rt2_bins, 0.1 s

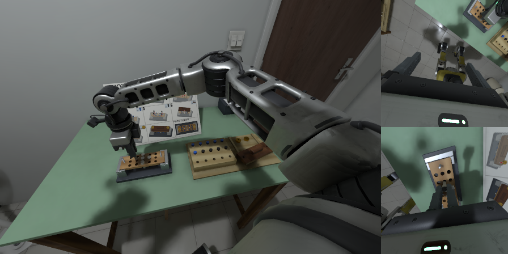R 482 -21 109, 0 0 -100, 94 -35 0, 12. L 304 156 407, 0 0 -100, 0 -100 0, 110. Base. Head -31 39. Camera 113 -44 471, 67 -40 -63, -52 -86 0

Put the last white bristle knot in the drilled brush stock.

0 128 128 124 128 128 128 255 128 128 128 128 128 128 0 128 128 128 128 128
